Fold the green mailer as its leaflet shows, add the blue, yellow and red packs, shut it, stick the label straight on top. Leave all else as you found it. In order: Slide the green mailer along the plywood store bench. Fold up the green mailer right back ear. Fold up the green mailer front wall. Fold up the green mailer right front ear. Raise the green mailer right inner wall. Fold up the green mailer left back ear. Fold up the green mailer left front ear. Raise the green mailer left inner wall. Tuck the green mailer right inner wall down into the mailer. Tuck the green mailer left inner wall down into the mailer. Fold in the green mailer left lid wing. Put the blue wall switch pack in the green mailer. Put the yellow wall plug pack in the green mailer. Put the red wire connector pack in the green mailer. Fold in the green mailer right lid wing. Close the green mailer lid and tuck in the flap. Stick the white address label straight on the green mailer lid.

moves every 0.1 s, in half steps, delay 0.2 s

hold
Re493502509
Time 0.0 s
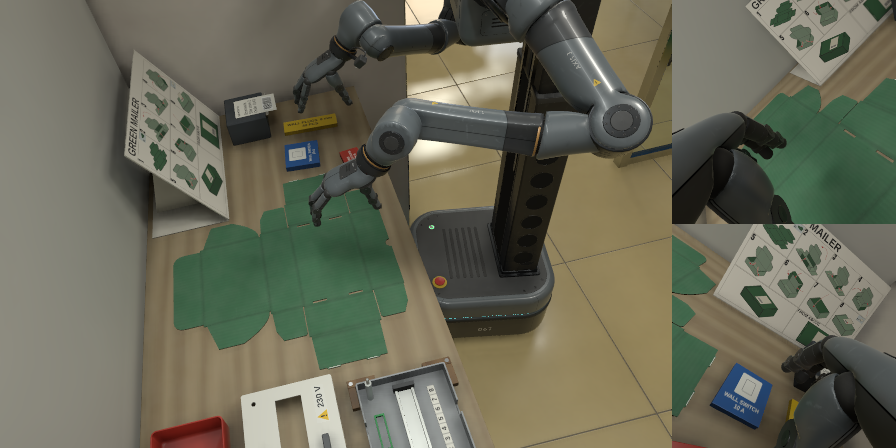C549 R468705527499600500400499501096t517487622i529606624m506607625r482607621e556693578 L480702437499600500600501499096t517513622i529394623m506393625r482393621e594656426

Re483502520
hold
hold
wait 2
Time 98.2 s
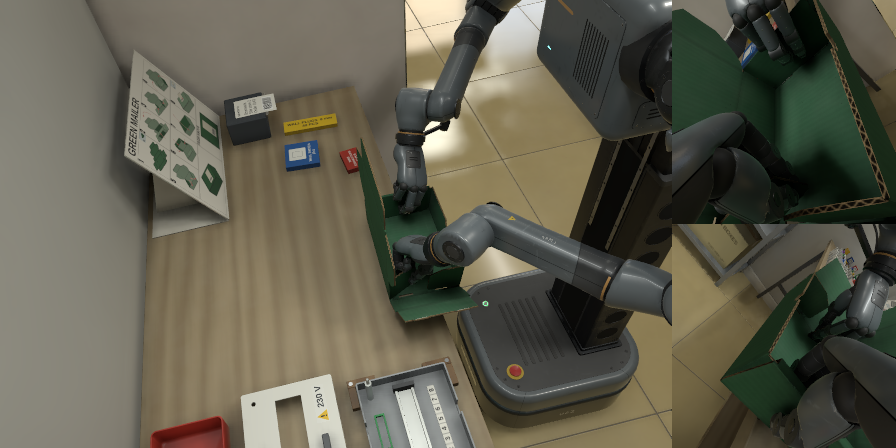C549 R512735467467594498514503401009t515538622i525563626m506565621r487541558e571672563 L509737416476596484556500417000t516461623i524447626m506448623r486457556e607677357

R497506494512502483500m500497500e475510477
R499506496m500496500
Rt501505498m500495500
Rt501506498m500496500
Rt502499500i499492498m500503503r500499510
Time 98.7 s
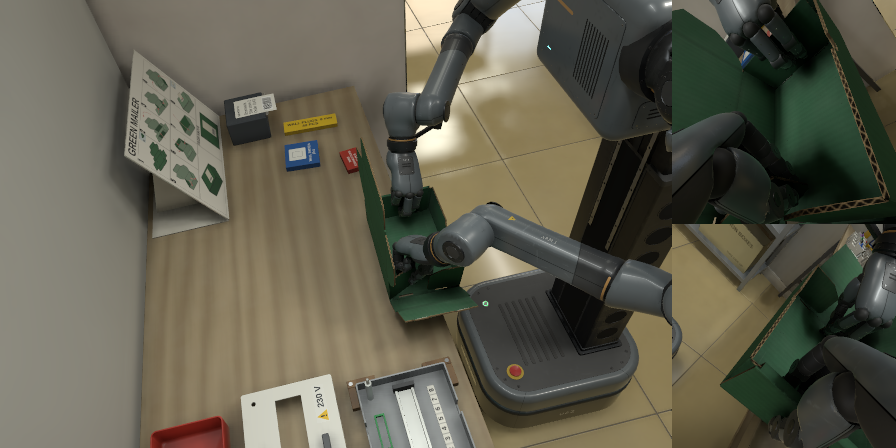C549 R512735466480597511514514402011t515536623i525563626m506562621r487542558e563674557 L509737416476596484556500417000t516461623i524447626m506448623r486457556e607677357

Rt501498501i499490499m500501503r500499509
R500506500t501498501m500505502
R500508502t501507498i500496498m500499499
Rt503522492i499491495m500492496r500500502
Rt504533484i499485492m500485493r500501499
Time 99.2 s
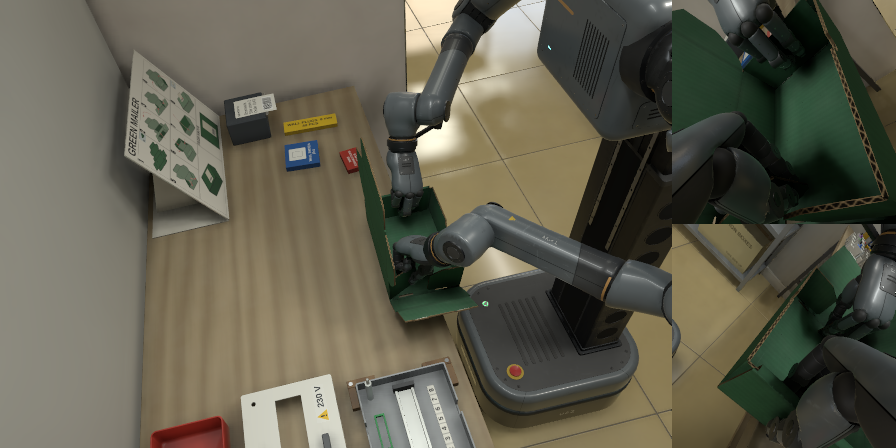C549 R512735466480597511514514402012t516532624i524557626m506564624r487540563e562674557 L510737415476596484556500417000t516461623i524447626m506448623r486457556e607677357

Rt505535482i499483492m500487494r500501498
Ri499482492m500491496r500501498
Rm500492497r500501498
R500504502498500498500r500501498
Rr500500498
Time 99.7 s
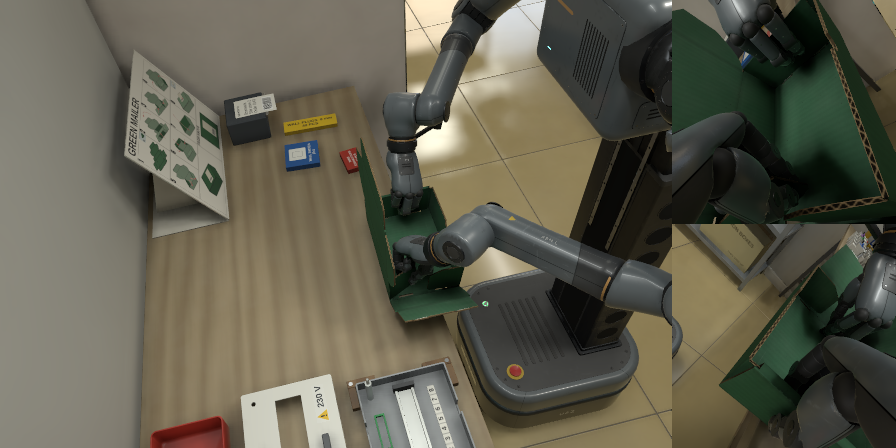C549 R511735466480597512514515402004t516536622i524556624m506556621r487543560e562674557 L509737415476596484556500417000t516461623i524447626m506448623r486457556e607677357

R502504502493500505500
R501504504488500513500 Lt505466483i498522490
R503504506486500516500
R503504508484500516500
R501504508484500516500t505531485m500489495r500500499
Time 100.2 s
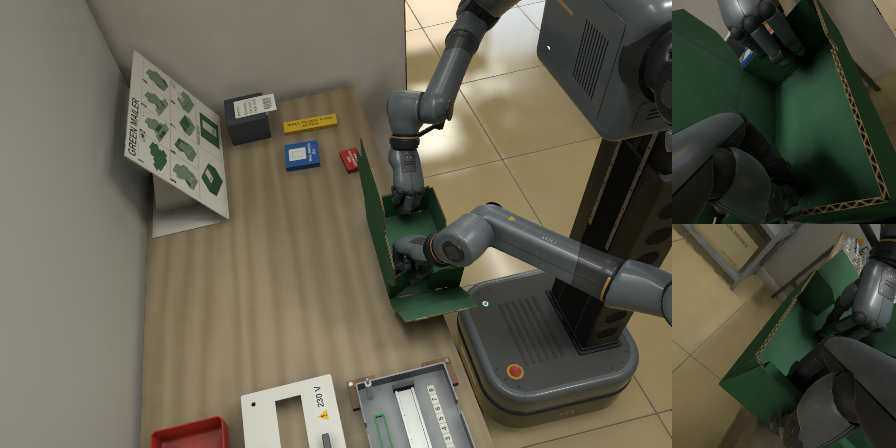C549 R512735466474596505514509401003t516538622i524557624m506558622r486543558e565674559 L509737416476596484556500417000t516461623i524447626m506448623r486457556e607677357

R501506508486498516500
R501506510486498516500m500488493
R499504510486500516500
R499504508
Rt506529486i498480492m500486492
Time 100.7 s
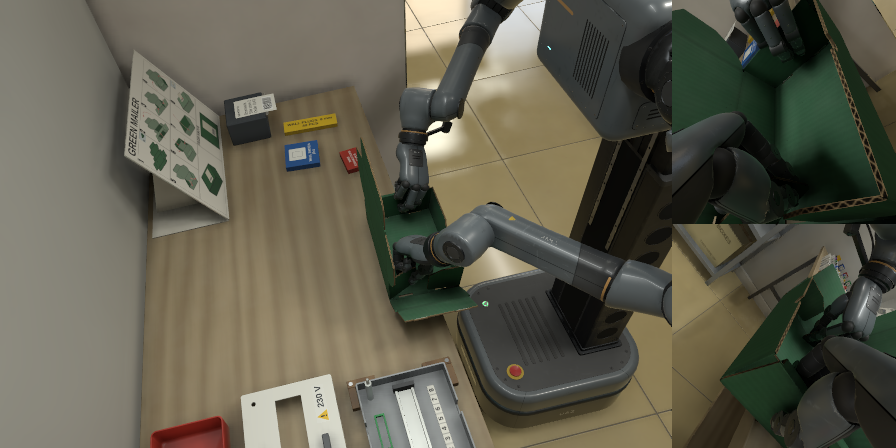C549 R512735467461591491515497401003t515539622i524558625m506559623r486543557e574672564 L510737415476596484556500417000t516461623i524447626m506448623r486457556e607677357

R497504504500500502500
hold
hold
R497506504503500494500t506526487i499482492m500487493
R496510501506500489500t505520491i499485494m500490494
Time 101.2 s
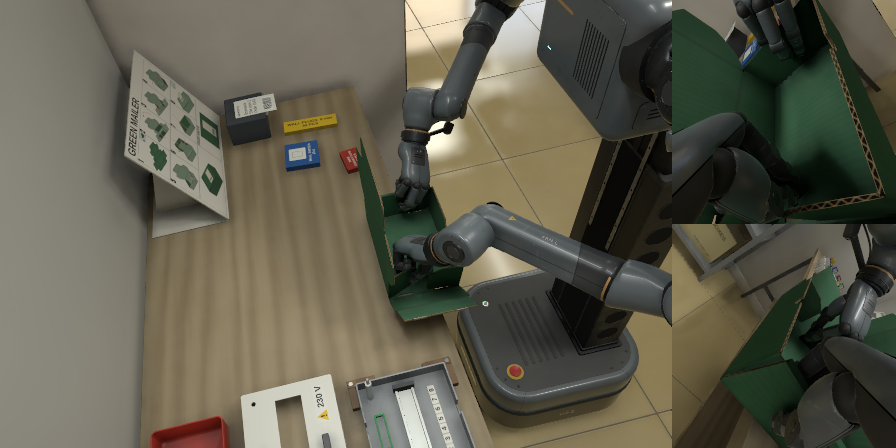C549 R512735467458590489515494401003t515539622i524558625m506560623r486543557e577671565 L510737416476596484556500417000t516461623i524448626m506448623r486457556e607677357

R496514501506500485500t505516494i499487495m500492496
R496516501506500485500t504513495i499489496m500494497
R496520501506500483500t504512496i499490497
R496522501506500483500t504510497i499491497m500495498
R496526501509500481500t503511497m500498500
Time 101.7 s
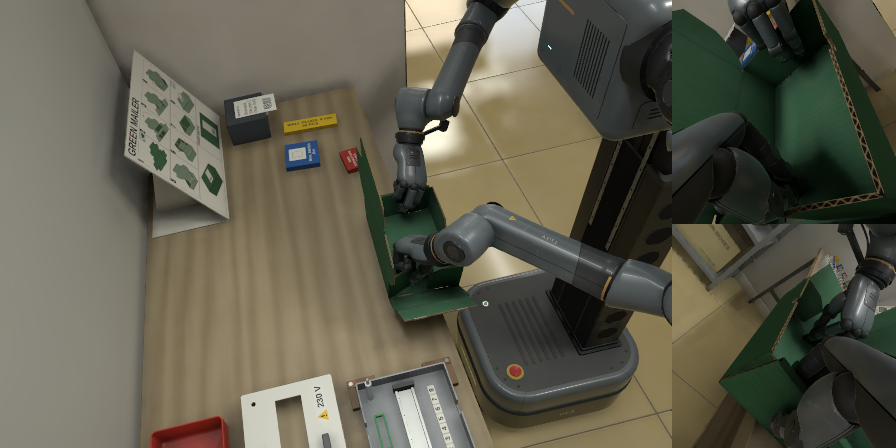C549 R512735467466594492514497401004t515538622i524558625m506559623r486543557e572671565 L510737416476596484556500417000t516461623i524448626m506448623r486457556e607677357

R496528501509500481500t503511497i499492497m500499500
Rt502511496
R497528506i500494498
Rt502511497
Rm500501500
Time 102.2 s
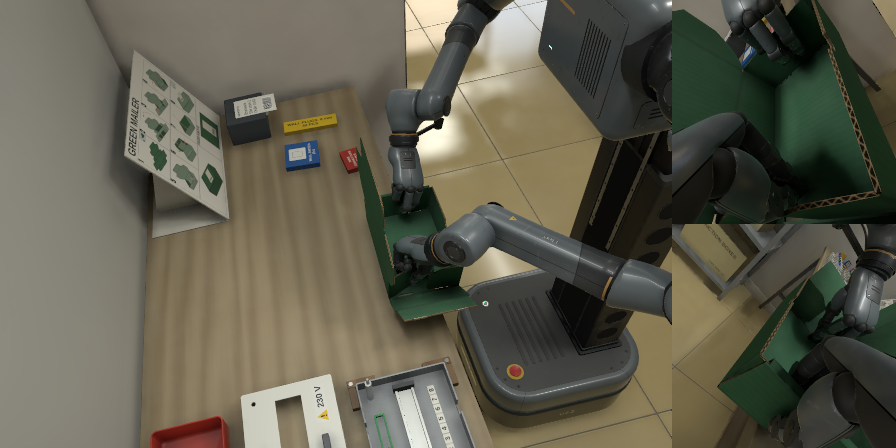C549 R512736466476597496515500401005t516535623i524556624m506558622r486543555e566670563 L510737415476596484556500417000t516461623i524448625m506448623r486457556e607677357

R497528506 Lt506465481i498521490m500515490
hold
Rt502508498i500496499r500500501 Lt504473487i499516493m500512493
R497522506t501503499i500499499 L496508497t501490497i500505498m500504498
R497516506503500494500t500499500i500501500 L496506497t500501500i500499500m500500501
R497510504504500497500t500499500i500502500m500501500 Lt500502500i500499500m500499500
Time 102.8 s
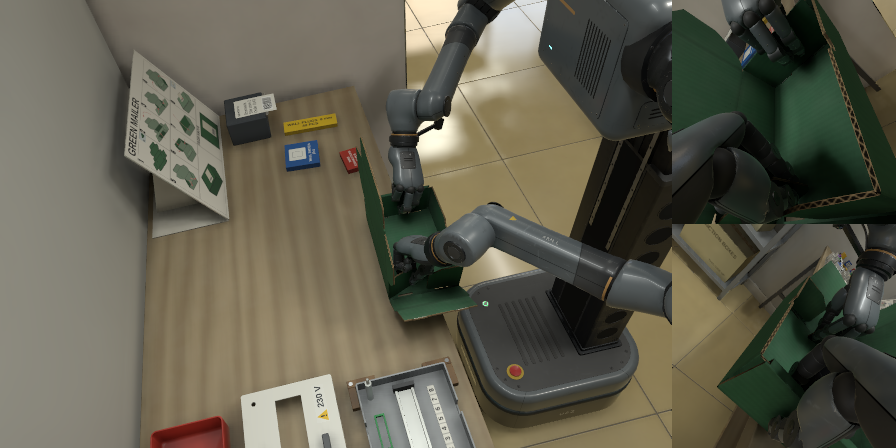C549 R512736466476597496515500401006t516534623i524556624m506559622r486543554e566671563 L510737415476596484556500417000t516461623i524447626m506447623r486457556e607677357

R497504504t500498500i500502500m500502500r500500501 Lt500502500i500499500m500499500
R499498504502502498500t500498500i500502500m500503500 Lt500502500i500498500m500498500
R500494502502502500500t500497500i500502500m500503500 L498502498t500504500i501492500m500494500r500501502
Ri500502500m500501500 Lt501511500i501487500m500488501r500504504
R500496498500500500500i500502500m500499500r500500501 L500504498t501512500i501487500r501504507
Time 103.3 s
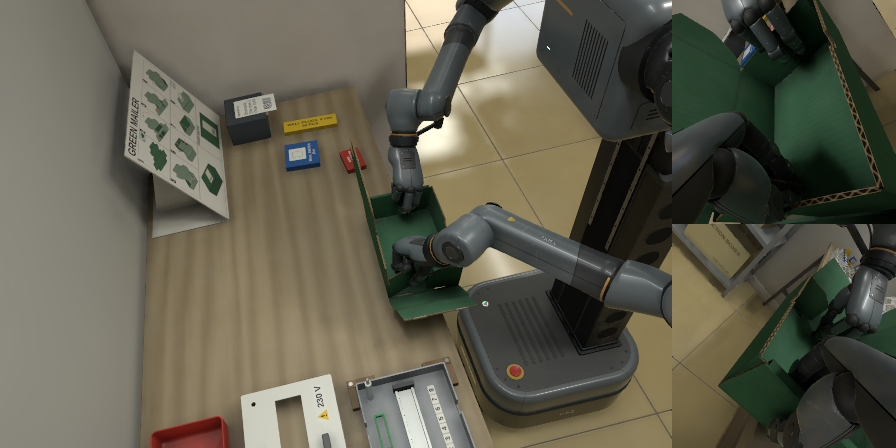C549 R512735467476597499515503401011t515532623i525559625m506561622r486543555e565671563 L509737415477596484556499417003t516465624i524446626m506445623r486457556e607677356

Rt501499500i500504500m500501501r500499505 Lt501507500i501493499r500501509
Rm500502502r500497506 Li500498499r500500508
Rr500498507 Lm500499500r500500508
Rm500502501r500499506 Lt501500500r500500508
Rr500500505 Lr500499508
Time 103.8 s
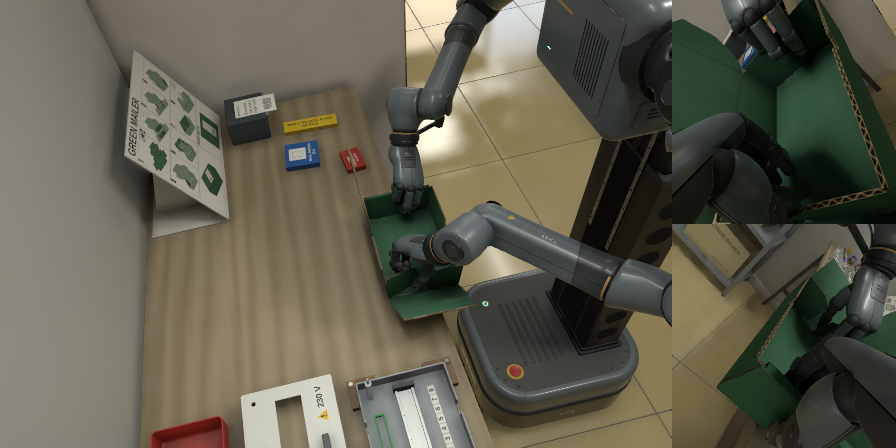C549 R512734467476597500514504401017t516530623i525564625m506563624r487541560e566670563 L509736415476596484556500417026t516475623i525433625m506434624r487460563e607677356

Lr500498508
Rr500500502 Lr500498507
Rr500500502 Lt501500500r500498505
Rt501501500i500499500m500499500
R498504498502500498500t501504500i500495500m500495500r500500501
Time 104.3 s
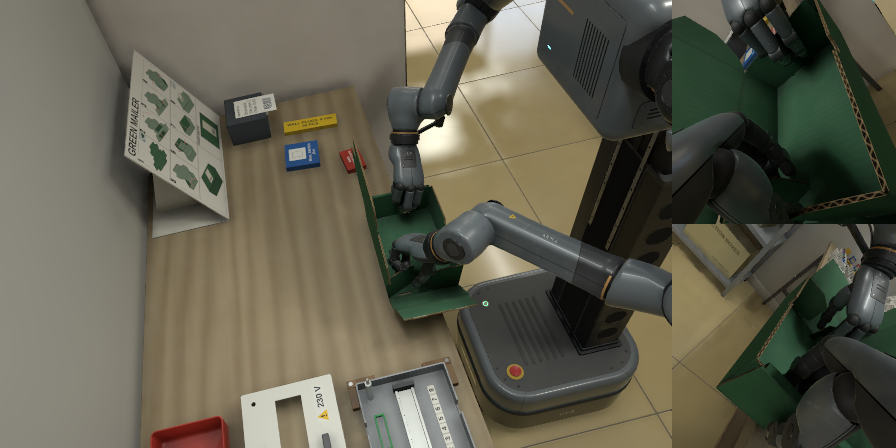C549 R512734467476597500514503401018t516530623i525564625m506564624r487540566e566670563 L509736416476596483556500417026t517475623i525433625m506433624r487460569e607677356

R498506498506500497500 Lr500499503
R499506496509500495500t500504500i500495500m500495500
R497506496509500495500t500503500i500495500m500495500 Lt501499500r500499502
R499506496509500495500t500499500i500495500m500495500
R499508496509500495500i499495500m500495500 Lr500499502
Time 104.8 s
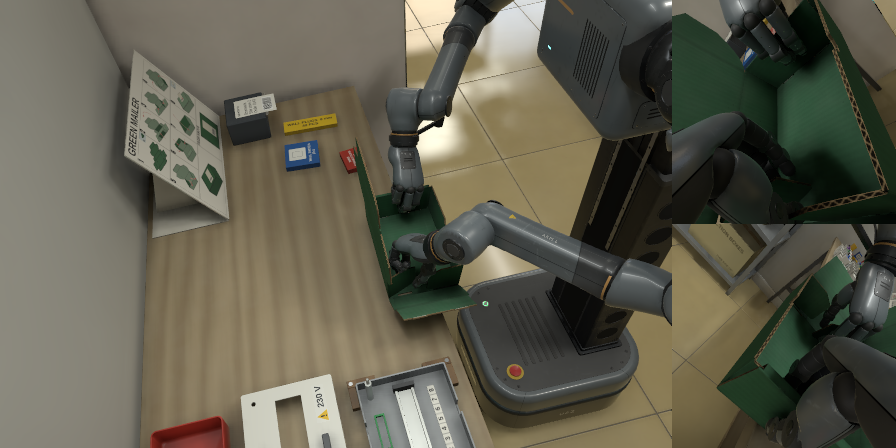C549 R512734467477597504514507401010t517533623i525559625m506559624r487540565e564671562 L509736416476596483556500417026t517475623i525433625m506433624r487459569e607677356

R499508496509500495500t500505499i500498499m500499499 Lr500500501
R498508498507500495500t502521493i499493496m500494496r500501500
R498508502500500500500t504534486i499487494m500489493r500501498
R499508504493500509500t505537482i499485493m500486492r500500497 Lr500501501
R501506504486500514500i499485493r500500497 Lt500501501r500501501
